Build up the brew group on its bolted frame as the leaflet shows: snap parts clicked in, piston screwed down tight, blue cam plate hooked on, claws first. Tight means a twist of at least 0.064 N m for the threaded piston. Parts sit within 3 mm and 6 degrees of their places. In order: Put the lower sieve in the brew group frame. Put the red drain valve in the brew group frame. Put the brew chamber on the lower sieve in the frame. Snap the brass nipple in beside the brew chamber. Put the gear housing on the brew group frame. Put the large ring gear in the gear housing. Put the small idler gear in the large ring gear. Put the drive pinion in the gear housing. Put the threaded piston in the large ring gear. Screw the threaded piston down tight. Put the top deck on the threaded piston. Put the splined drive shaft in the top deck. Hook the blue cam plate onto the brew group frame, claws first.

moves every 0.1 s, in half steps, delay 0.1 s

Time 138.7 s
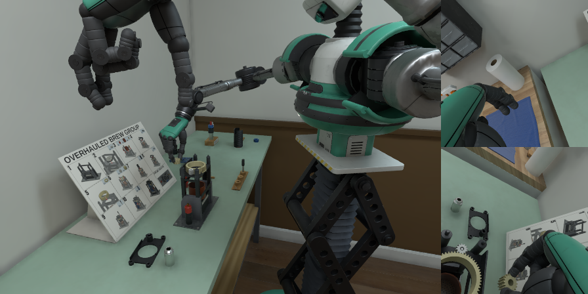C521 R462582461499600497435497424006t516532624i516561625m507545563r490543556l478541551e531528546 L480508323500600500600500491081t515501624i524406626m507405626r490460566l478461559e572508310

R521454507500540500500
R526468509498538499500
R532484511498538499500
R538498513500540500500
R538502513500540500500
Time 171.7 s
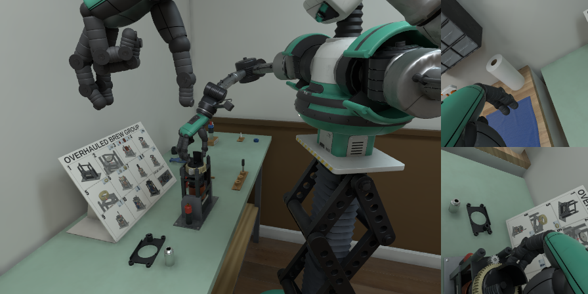C521 R478580456502600502418503443046t517515624i524576625m507576625r490543556l478541551e530519548 L480508323500600500600500491081t515501624i524406626m507405626r490460566l478461559e572508310

R494504506502596501500e454522450
R493504508503596499500e449518440
R495504509503596499500e449520434
R495504509503590499500e454524431
R497502509504572499500i499492499m499492498
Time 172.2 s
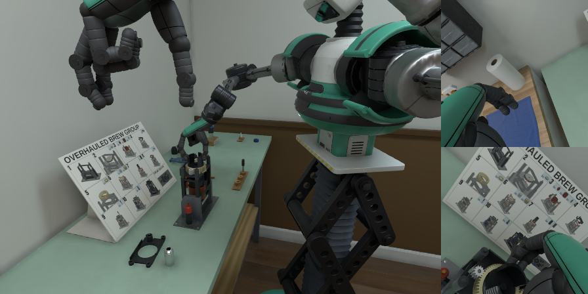C521 R478580457502600499402502522046t516514624i524574625m507575625r490543556l478541551e520525536 L480508323500600500600500491081t515501624i524406626m507405626r490460566l478461559e572508310

R497502509503550499500
R497502509503528499500
Rt505525496
Rt508525496i498494499
hold
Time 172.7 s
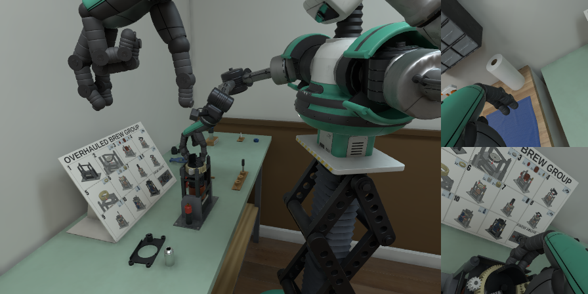C521 R478581457501600498417502556046t511513624i525573625m506575625r490543556l478541551e515529527 L480508323500600500600500491081t515501624i524406626m507405626r490460566l478461559e571508310

Rt508524496
Rt504512499i499497499m500496499
Rt499500500i500499500m500501500
Rt498499500i500501500
Rt498500500i500502500m500503500
Rt498500500i500503500m500503500
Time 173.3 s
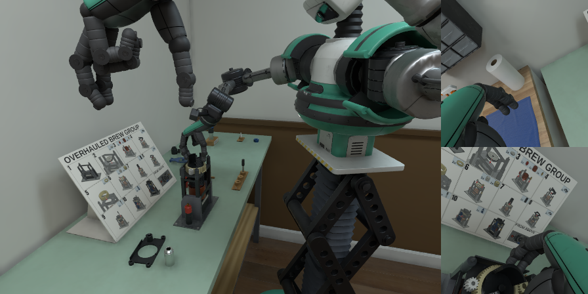C521 R478581457501600499418502557048t512510624i525574625m506574625r490543556l478541551e515528528 L480508323500600500600500491081t515501624i524406626m507405626r490460566l478461559e571508310

Rt499500500i500504500m500504500
R502500501t501496500i500511500m500509500r500499502l500499503
Rt503497500i499510500r500498506
Rt504498500i499507500r500499504l501497504
Rt503501500i499502500r500497504l501499505
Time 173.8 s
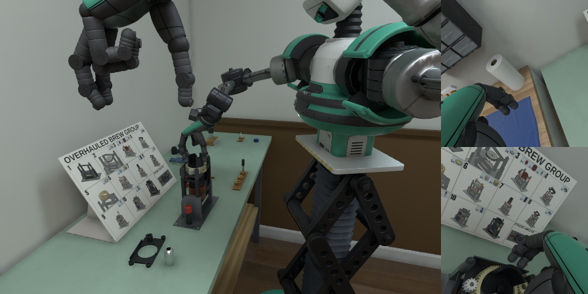C521 R478581458502600499418502557061t512506624i525582625m506582625r490542557l478541552e515528527 L480508323500600500600500491081t515501624i524406626m507405626r490460566l478461559e571508310

Rt501503500r500498504l500500503
Rl500500503
hold
Rt500501500r500500502
Rr500501501l500500501
R500494500r500501501 L498508506
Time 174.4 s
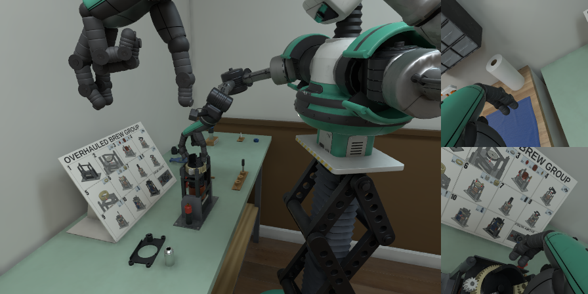C521 R478581458502600499418502557063t515507624i524586625m506586625r490539565l478539559e515528527 L480508323500600500600500491081t515501624i524406626m507405626r490460566l478461559e571508310

R499468504500498500500r500501501 L489536530
R497438509500496500500t500497500i500503500m500504500 L481566555500502500500
R491418526500486500500 L476584568
R487414544500478500500e526450553 L476586570
R483410560500470500500 L477586572501502503500
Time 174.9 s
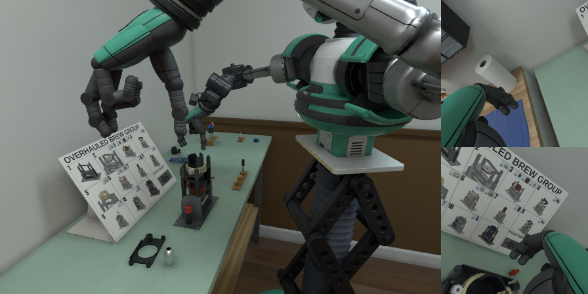C521 R476569461502600499414502552068t515505624i524588625m507589625r490540566l478539559e516524530 L476521334500600500600500490081t515501624i524406626m507405626r490460566l478461559e572510310

R483406568500466500500 L477586572
R484406571500464500500 L478588571
R482404570499464502500 L476584570499502502500
R479404571499464502500 L476586568
R479404571499464502500 L476586570
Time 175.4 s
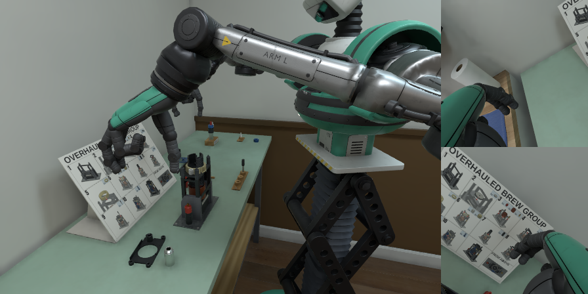C521 R473548476501600500404501527069t515504624i524589625m507589625r490540566l478539559e529513548 L470541350499600500599501489081t515501624i524406626m507405626r490460566l478461559e568515311

R479404571500464500500 L476586570502502501500
R481404572500464500500 L476584570e459532520
R481406572500464500500 L476584568499502502500e459530522
R481406572499464502500 L476584570499502502500
R480404569499464502500 L476586570
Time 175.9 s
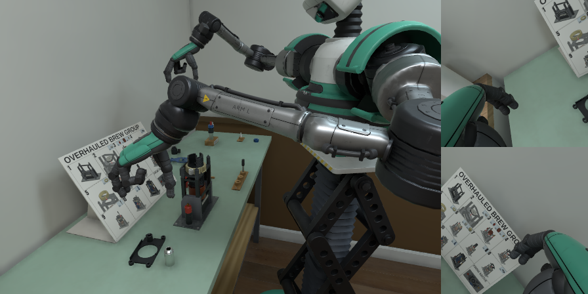C521 R467521496501600500400501493069t515504624i524589625m507589625r490540566l478539559e542507557 L463564369499600500599501487081t515501624i524406626m507405626r490460566l478461559e558523316

R482412564499466502500e509482503 L476586568501502503500
R488446540500478500500 L476586570
R497480516 L476586568
L476586568
L476586568499502502500
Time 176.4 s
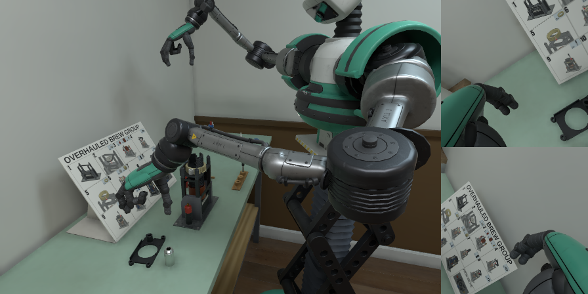C521 R464507506500600500403500474069t515504624i524589625m507589625r490540566l478539559e543504557 L457584384498600500599502486081t515501624i524406626m507405626r490460566l478461559e547534325

R500500500 L476584570
L476586568499502502500
L477584566e469538563
L478584562e474536563
L480584550501500503500e482534559
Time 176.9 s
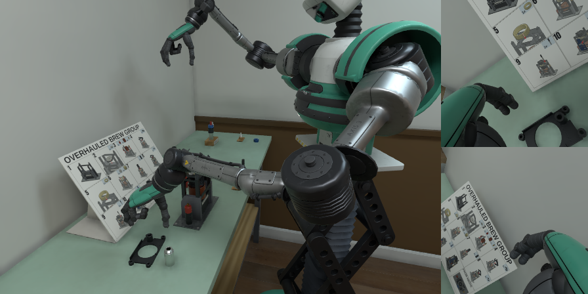C521 R464507506500600500403500474069t515504624i524589625m507589625r490540566l478539559e543504557 L450608403498600500599502484081t515501624i524406626m507405626r490460566l478461559e538546340

L488580536
L494548517
L499518504499500502500
hold
hold
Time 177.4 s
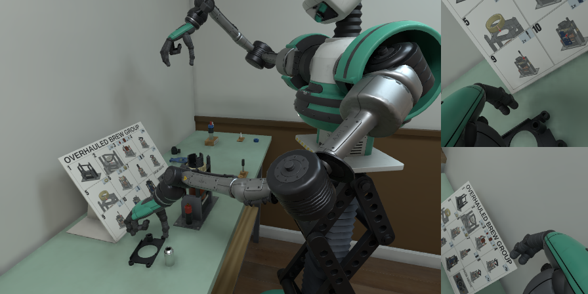C521 R464507506500600500403500474069t515504624i524589625m507589625r490540566l478539559e543504557 L448620409497600500599503484081t515501624i524406626m507405626r490460566l478461559e535552350

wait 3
L498500499
hold
hold
L500500500
L499512497
L499524497
L499530497
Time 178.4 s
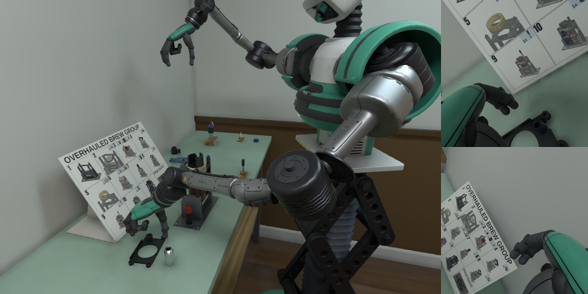C521 R464507506500600500403500474069t515504624i524589625m507589625r490540566l478539559e543504557 L447621409496600500599504484081t515501624i524406626m507405626r490460566l478461559e535552351

L500528500
L501528498
L500524500
L500516500
hold
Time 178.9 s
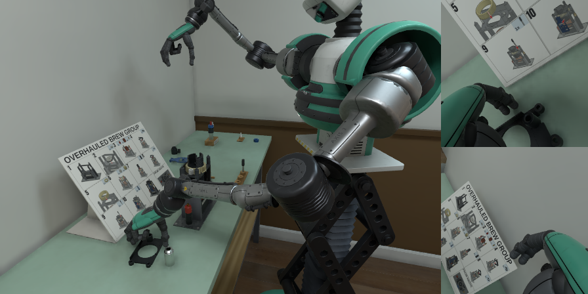C521 R464507506500600500403500474069t515504624i524589625m507589625r490540566l478539559e543504557 L447628409497600500599503484081t515501624i524406626m507405626r490460566l478461559e536554353

hold
Lt500497500i500502500m500502500
Lt500495500i500504500m500504500
Lt500495500
Lt500495500i500504500m500504500
Lt500495500i500504500m500505500
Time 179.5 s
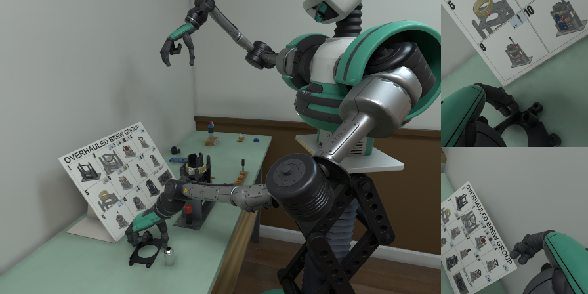C521 R464507506500600500403500474069t515504624i524589625m507589625r490540566l478539559e543504557 L447629409496600500599504484073t515497624i524409626m507409626r490460566l478461559e536555354

Lt500495500i500504500
Lt500495500i500504500m500505500
Lt500496500i500504500m500505500
Lt500501500i500504500m500505500
Lt500497500i499500500m500501499
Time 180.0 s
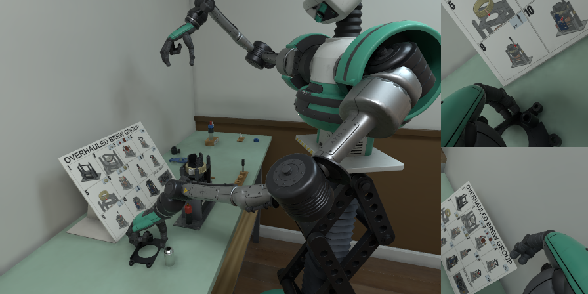C521 R464507506500600500403500474069t515504624i524589625m507589625r490540566l478539559e543504557 L447629409496600500599504484062t515492624i524414626m507415626r490460566l478461559e536555354

Lt501490500i499503500m500503499r500500498l501500499
Lt501482499i499505500m500506499r500500497l501500497
Lt501482499i500508500m500508499
Lm500508499r500500497
Lt501485498i500509499m499510498r500500497l500500498
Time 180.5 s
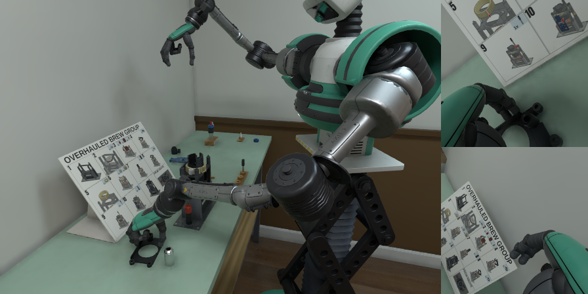C521 R464507506500600500403500474069t515504624i524589625m507589625r490540566l478539559e543504557 L447629409496600500599504484054t515485624i524416626m507417625r490460563l479461556e536555354

Lt501483497i499510499m499511498l500500498
Lr500500497l501499498
Ll501499498
L504488501r500499497l500499498
L506460506
L509428516500502500500
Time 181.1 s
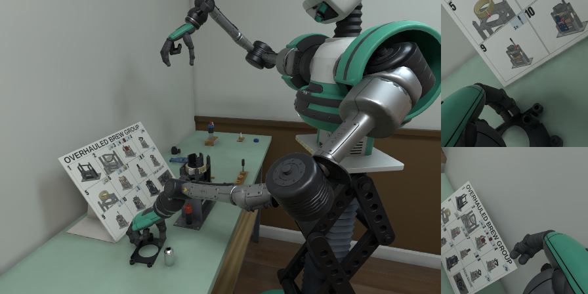C521 R464507506500600500403500474069t515504624i524589625m507589625r490540566l478539559e543504557 L447629409497600500599503484053t515486624i523418625m506418625r490460559l479460553e536554353

L516410527m500509499r499499498l500499498e491472476
L522404533501504498500e488468479
L524400540501504498500e486468487
L526398541499504497500r500498499e484470492
L525396543499504497500
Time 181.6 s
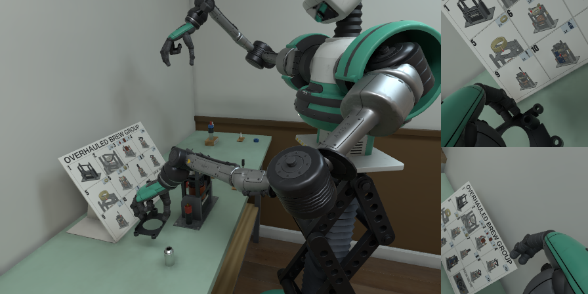C521 R464507506500600500403500474069t515504624i524589625m507589625r490540566l478539559e544504557 L451608415497600501598503482053t515487624i523418625m506418625r490458556l478458551e534548348

L526398541499506496500
L525396543
L527396543501506498500
L528396546501506498500e471464515
L533410552
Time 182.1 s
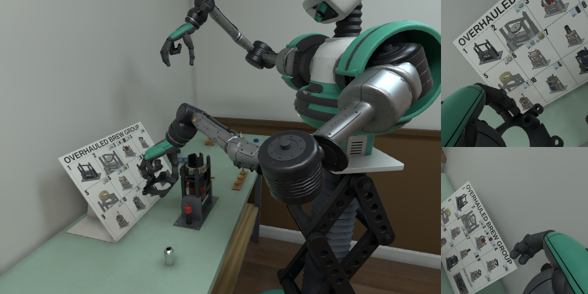C521 R464507506500600500403500474069t515504624i524589625m507589625r490540566l478539559e543504557 L457585425498600501598502479053t515487624i523418625m506418625r490457556l478458551e530542349

L541428565499504497500
L549454578499506496500
L556478587499508496500
L560496591499506497500
L558500590501506498500
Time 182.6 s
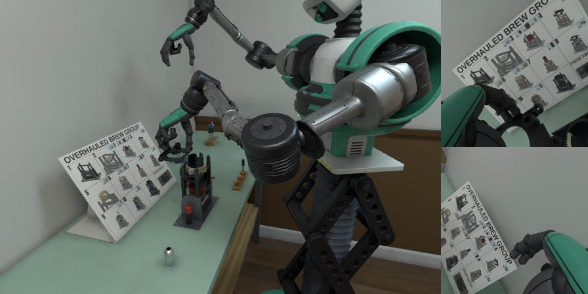C521 R464507506500600500403500474069t515504624i524589625m507589625r490540566l478539559e543504557 L468567443500600501596500473053t515487624i523418625m506418625r490457556l478458551e523537358

L549510578501506498500e489504556
L538526560e496508541
L525530536500502500500e500510525
hold
L503506503
